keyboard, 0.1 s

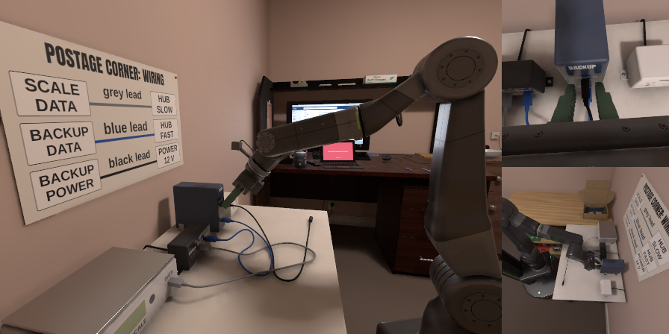R -71 246 680, -64 76 14, 22 0 98, 26. Camera 334, 0 21 98, 100 2 0

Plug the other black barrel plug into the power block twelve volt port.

> d11 r8 s2 e1
